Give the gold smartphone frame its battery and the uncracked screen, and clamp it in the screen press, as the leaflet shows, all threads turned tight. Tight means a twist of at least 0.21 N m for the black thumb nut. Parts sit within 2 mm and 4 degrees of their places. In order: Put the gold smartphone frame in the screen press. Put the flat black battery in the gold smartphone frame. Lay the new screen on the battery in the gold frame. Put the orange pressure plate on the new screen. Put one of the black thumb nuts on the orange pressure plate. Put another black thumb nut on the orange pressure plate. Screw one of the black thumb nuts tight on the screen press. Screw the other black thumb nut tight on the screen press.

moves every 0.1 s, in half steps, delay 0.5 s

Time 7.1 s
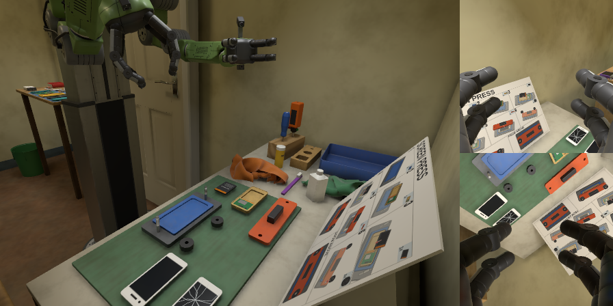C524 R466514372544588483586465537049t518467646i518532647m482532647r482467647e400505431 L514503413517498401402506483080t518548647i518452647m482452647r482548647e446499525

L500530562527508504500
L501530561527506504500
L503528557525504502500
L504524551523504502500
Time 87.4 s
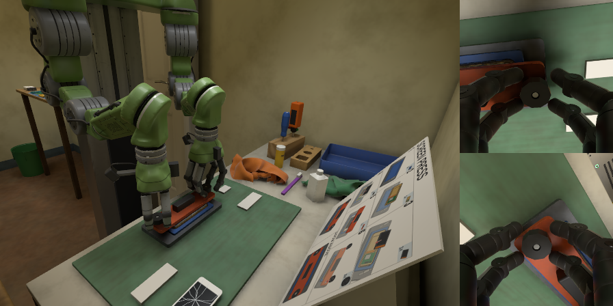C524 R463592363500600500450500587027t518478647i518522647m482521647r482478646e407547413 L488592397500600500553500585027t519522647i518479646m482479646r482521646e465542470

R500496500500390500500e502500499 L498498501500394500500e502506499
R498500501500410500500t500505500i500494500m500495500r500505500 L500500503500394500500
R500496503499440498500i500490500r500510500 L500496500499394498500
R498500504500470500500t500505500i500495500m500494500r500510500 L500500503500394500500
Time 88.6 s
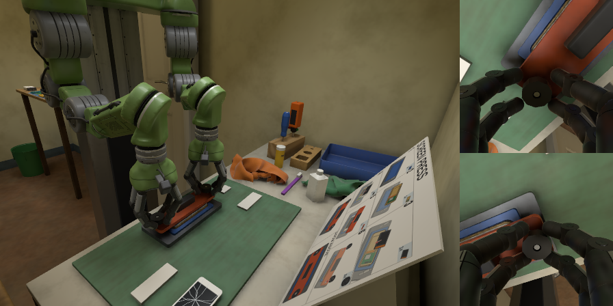C524 R463592363500600500416500446011t518486647i518513647m482514647r482487647e407546413 L488592397500600501400500492025t519521647i518479646m482479646r482521646e465535470

Rt500507496i500485492m500486493r500518491 Lt500475487i500534480m500534480r500467480
R500496503500524500500i500484492m500485493r500519491 L500498503498524501500t499482491i500527485m500526485r500475486
R500498503500568500500t499509496i500482491m500483492r500521490 L498498501498566501500t499486493i500524487m500521488r500478488
R500498503500598500500t499508497i500484492m500484493r500519491 L498498501500596500500t498490496i500520491m500516492r500482492
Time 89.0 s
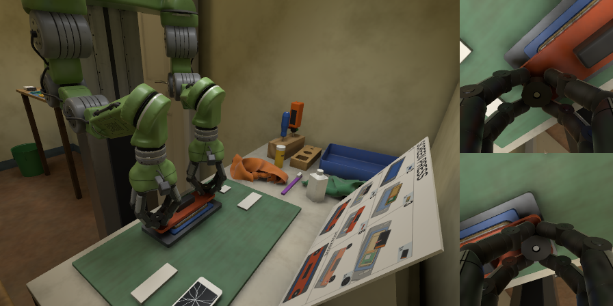C524 R463592363500600501416500446001t519491644i518508645m482509645r482490645e407546413 L488592397500600500402500479014t519515646i518485646m482486646r482514646e464535471

R500498503498610501500t499510495i500480489m500480489r500522488 L498498501500604500500t498491496i500518492m500513493r500484493
R500498503498610501500t499512494i500478488m500478488r500524487 L498498501500606500500i500518492m500513494r500484493
R500498503500612500500e503512497 L498498501500608500500t498492497i500516494m500512495r500486494
R501498502500610500500i500479488m500479489r500523487 L497500503500606500500t498495498i500512495m500508497r500490496
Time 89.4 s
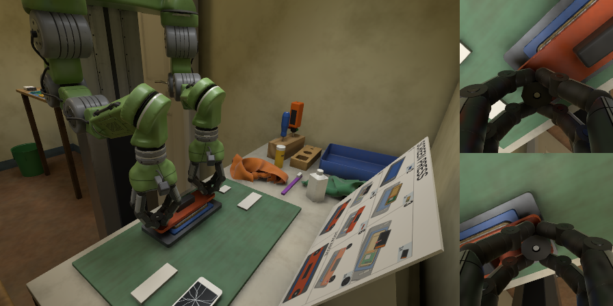C524 R463592363500600501413500452001t519491644i518508645m482510645r482490645e407547413 L488593398500600500401500485000t520506643i518492644m482496643r482506643e464535471

R501498502500610500500t500510495i500480489m500480489r500522488e502498499 L497500503500606500500t498498499i500509497m500505498r500494498
R501498502500610500500m500480490 L497500503500608500500t498499500i500506498m500502499r500496499
R500498503500610500500e500498500 L498500504500606500500t498500500i500504498m500501499r500498499
R501498502498610501500 L498502504500606500500t499500500i500503499m500499500r500499500
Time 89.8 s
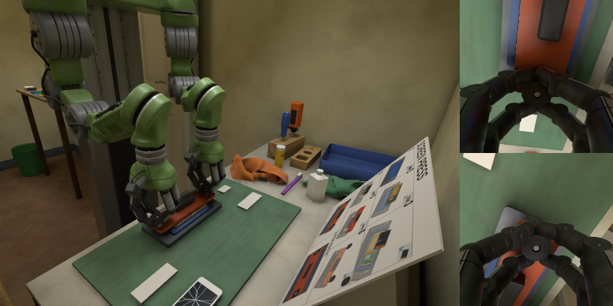C524 R463592363500600500406500535000t519492644i518508645m482509645r482491645e408552412 L488592397500600500422500563000t520506644i518491645m482495644r482507644e465539470

R501498502498610501500e502496499 L498502504500606500500t499501500i500503499r500500499
R501498502500610500500e500490500 L498502504502606499500i500502499m500499500r500501500
R501498502500610500500 L498502504502606499500t499502501i500502500m500499501
R501498502500610500500e502500499 L498502504503606500500i500501500m500498501r500501501
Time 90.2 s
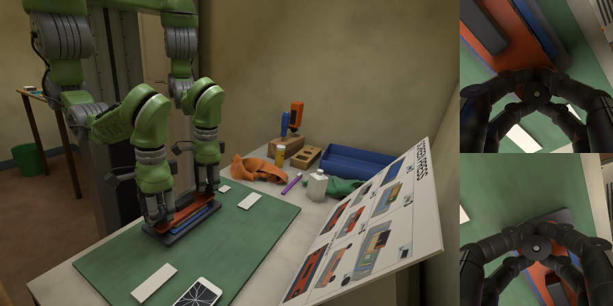C524 R463592363500600500461500592000t519492644i518508645m482510645r482491645e408552412 L488592397500600500490500599002t520508645i518490646m482493645r482507645e465543470

R501498502500610500500 L501502504501606502500r500501501
R501498502500612500500e502496499 L501502504500606500500
R501498502500612500500e500494500 L501502504500606500500e502512499
R500498500500610500500t499509496i501481490m501481491r501521489e500498500 L501502504500606500500m500497501r500502501e502502499
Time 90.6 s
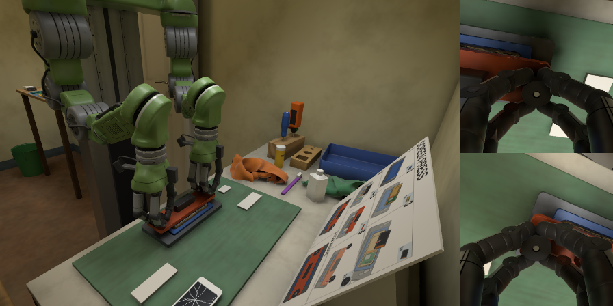C524 R463592363500600500531500595000t519492644i518508645m482509645r482491645e408551412 L488592397500600499555500584003t520508645i518489646m482492645r482508645e465546469

R500498500500610500500t499510495m500481490e502502499 L501502504500608500500e501498502
R500498503500610500500e502500499 L501502504499606498500i500501500e501498502
R500498503500610500500e500500500 L501502504499606498500t499502501e500498503
R500498503500594500500 L501502504500606500500
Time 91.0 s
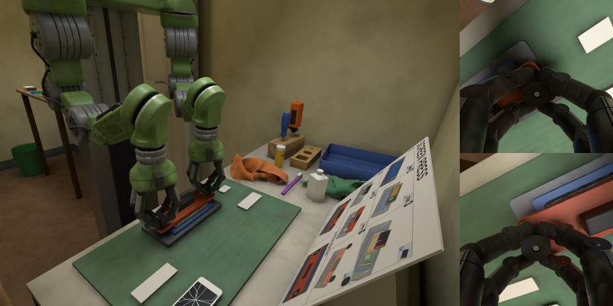C524 R463592363500600500594500533000t519492644i518508645m482509645r482491645e408552412 L488592397500600500599500512003t520509646i518489646m482492645r482508646e465550468

R500498503500566500500e500500500 L501502504502606499500
R500498503500542500500t500505497i500490495m500490495r500511495 L501502502500592500500
R500498503500528500500t500500501i500499500m500499500r500501500 L501502502500564500500e502504499
R501498502500510500500t500499500i500501500m500501500r500499500 L501502502500540500500t499503501i500499500m500496501r500503501
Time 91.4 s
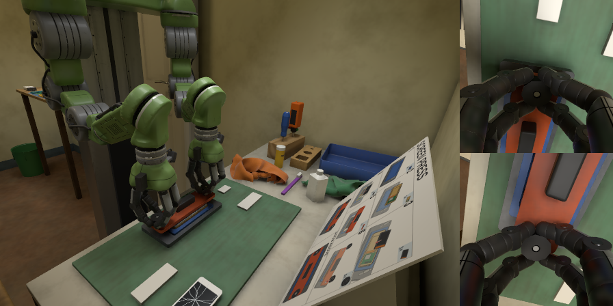C524 R463592363500600500589500454000t519492644i518508645m482509645r482491645e408552412 L488592397500600499578500438003t520509646i518489646m482492645r482508646e465550469

R500496503500490500500t500498500i500501500m500501500r500499500 L500502503500526500500t499507501i500496500m500493501r500507501
R500498503500458500500t500498499i500502499m500501499r500499499 L500502503500510500500t499511501i500491500m500488501r500512501
R501498502500422500500t500497499i500502499m500502499r500498499 L501500502500490500500t499512501i500490500m500487501r500513501
R500498503500398500500t499490501i500509500m500509501r500492500 L501498504500458500500t499510500i500490501m500487502r500511501
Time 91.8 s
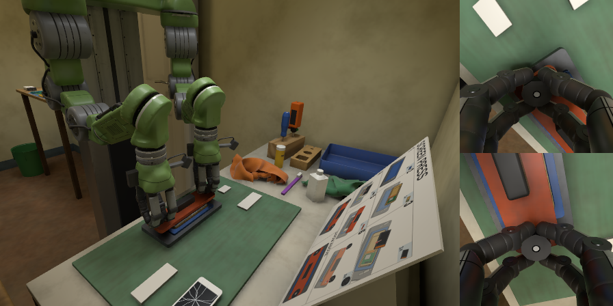C524 R463592363500600500560500420001t519491644i518508645m482510645r482490645e408552412 L488592397500600500519500402003t520508646i518489646m482492645r482508646e465551468

R500498503500390500500t499488502i500511501m500512501r500491500 L500498503499424498500m500494500r500505500
R500498503500390500500t499491502i500511501m500511502r500491501e500494500 L500498503499402498500t500502500i500498500m500498500
R498498501500390500500t500497502i500505501m500505501r500496501 L500498503500396500500t500499500
R498498501499390498500i500501501m500500501r500499501e502502499 L500498503500394500500
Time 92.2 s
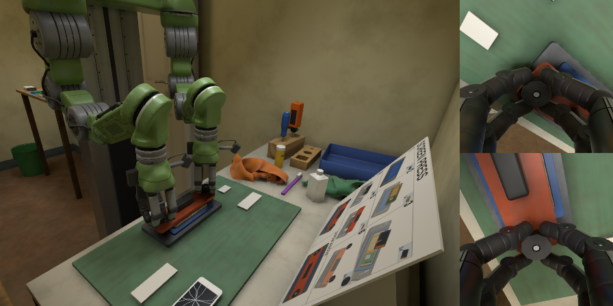C524 R463592363500600500574500432006t519489644i518511645m482511645r482487646e408551412 L488593397500600500505500400015t519516647i518485646m482486646r482515646e465551468

R498500501500390500500r500501500 L498498501500394500500r500499500
R498498501500390500500e503504497 L498498501500394500500
R500498503500390500500r500501500 L500498503500394500500
R500498503500390500500e502504499 L500500503500394500500
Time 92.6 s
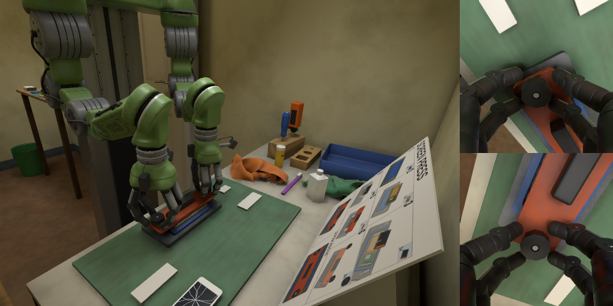C524 R463592363500600500600500505028t518478646i518522646m482522646r482478646e408548412 L488592398500600500558500419029t519523647i518478647m482478646r482522647e465548469

R500498503500390500500e503506497 L498498501499394498500e501488502
R498498501499390498500e503506497 L498498501500394500500e500496500
R498500501500390500500 L500498503500394500500e502504499
R500500503500390500500e500494500 L501500502500394500500
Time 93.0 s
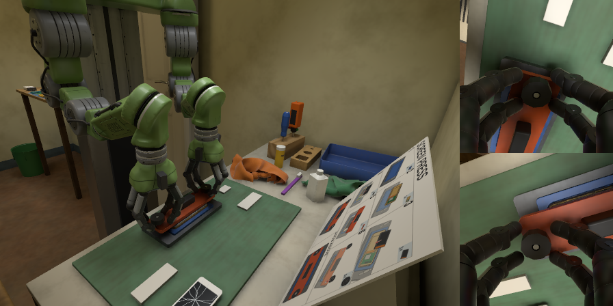C524 R463592363500600500572500569028t519478647i518522647m482522647r482478646e407548412 L488592397500600500597500474027t519522647i518478646m482478646r482522646e465544469

R500498503500390500500e500504500 L498500501500394500500e500500500
R498498501499390498500 L500500503500394500500
R500498503499390498500e500496500 L500498503499396498500e500500500
R500498503500390500500e502500499 L500498503499394498500e500502500
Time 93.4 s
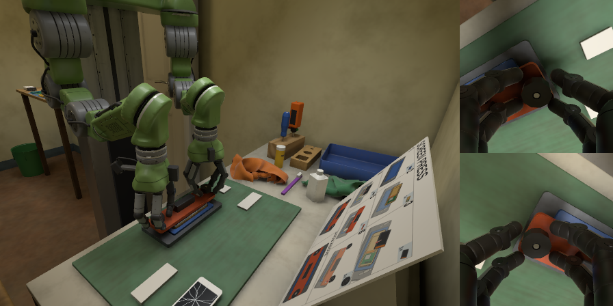C524 R463592363500600500500500600027t519478647i518522647m482521647r482478647e408549412 L488592397500600500587500549027t519522647i518478646m482478646r482521646e464542470

R500498503500390500500e503504497 L498498501500394500500e502502499
R498498501500390500500e502502499 L498498501498394501500e503500497
R498500501500390500500e500500500 L500500503500394500500e502498499
R500498503499408498500t500506500i500495500m500495500r500506500 L500498503500394500500e502502499
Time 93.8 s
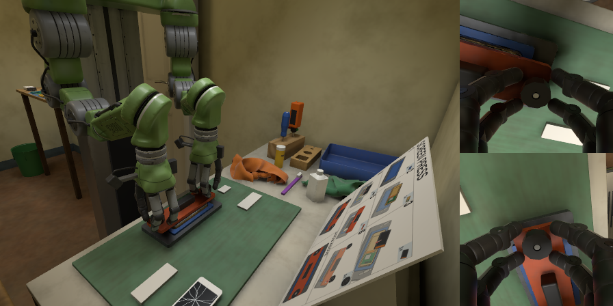C524 R463592363500600500427500569027t519478647i518522647m482521647r482478647e407548413 L488593397500600501527499596027t519522647i518478646m482478646r482521646e465541470

R500498503499440498500r500510500 L500498503500394500500
R498498501500470500500t500506500i500495500m500495500r500505500 L500500503500394500500e500500500
R498498501500488500500t500506500i500494500m500495500r500505500 L500500503500394500500e500504500
Ri500495500m500495500r500503500e502498499 L498498501499410498500t500495500i500505500m500505500r500495500e500508500
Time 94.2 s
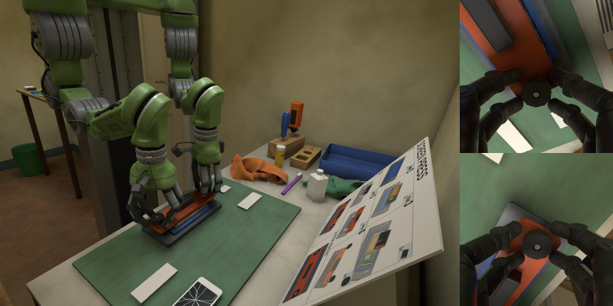C524 R463592363500600500401500485027t519478647i518522647m482521647r482479647e408548412 L488592397500600500443500582027t519522647i518478646m482478646r482521646e465541470

Rt500503499i500495499m500495499r500505499 L498498501499442498500t500490500i500510500m500511500r500490500
Rt500511495i500484493m500483493r500518493 L498498501500470500500t500493498i500510497m500511497r500489497
Rt500501500i500498500m500497500r500502500 Lt500499500i500501500m500501500r500499500
Rt500499501 Lt500498500i500502500m500502500r500498500
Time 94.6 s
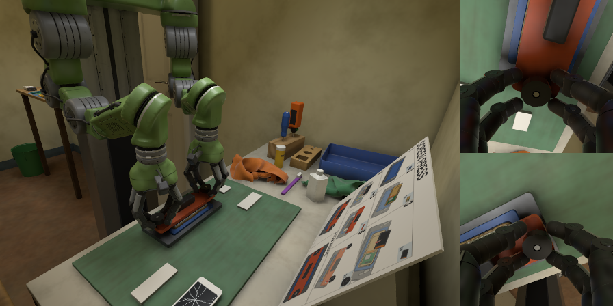C524 R463592363500600500415500448016t519485647i518517647m482517647r482485647e407547413 L488593398499600501402499518027t519522647i518478646m482478646r482521646e465541470

Ri500501501 Lt500492498i500510497m500510497r500490497
Rt499498501 Lt500483493i500524489m500524489r500476489
Rt499499500 Lt500481490i500528485m500528485r500472485
R500500503500524500500r500500499 L500500503500522500500i500524487m500524487r500477487
